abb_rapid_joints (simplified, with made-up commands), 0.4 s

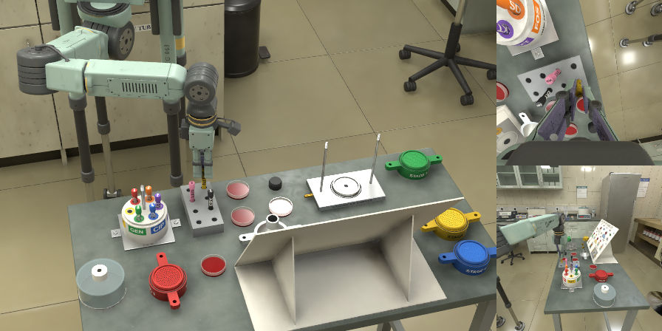R joints 19 109 -83 106 -69 91 -2, 604 280 91, -1 0 -100, -100 0 1, 11. Torso joints 577. Camera 1940 405 1317, -74 -1 -67, -4 100 2
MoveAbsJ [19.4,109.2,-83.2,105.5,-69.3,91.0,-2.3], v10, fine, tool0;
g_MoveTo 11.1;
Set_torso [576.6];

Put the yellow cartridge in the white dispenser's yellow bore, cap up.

MoveAbsJ [19.7,113.2,-77.2,100.3,-64.4,97.3,-8.8], v200, fine, tool0;
g_MoveTo 8.6;
